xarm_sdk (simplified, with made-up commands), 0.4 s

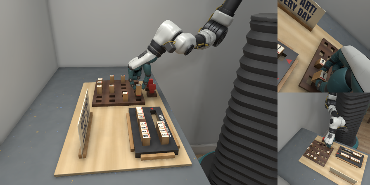R 440 -419 81, 0 0 -100, 71 -70 0, 7, tips 15 31 124, 15 61 125, 7 44 68, -9 40 60, -21 39 54. Base. Camera 968 -14 387, -71 -54 -45, -62 79 3
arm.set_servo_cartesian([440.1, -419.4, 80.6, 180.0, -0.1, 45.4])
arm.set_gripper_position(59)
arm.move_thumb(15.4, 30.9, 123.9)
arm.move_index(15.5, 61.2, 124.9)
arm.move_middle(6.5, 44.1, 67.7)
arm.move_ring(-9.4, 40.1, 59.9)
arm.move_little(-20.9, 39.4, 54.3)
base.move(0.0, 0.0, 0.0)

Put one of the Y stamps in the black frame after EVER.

arm.set_servo_cartesian([459.1, -389.2, 107.1, 180.1, -0.1, 45.5])
arm.set_gripper_position(0)
arm.move_thumb(16.2, 40.6, 121.1)
arm.move_index(16.7, 51.3, 121.8)
arm.move_middle(6.5, 44.1, 64.2)
arm.move_ring(-9.5, 41.1, 57.4)
arm.move_little(-20.8, 40.1, 52.6)
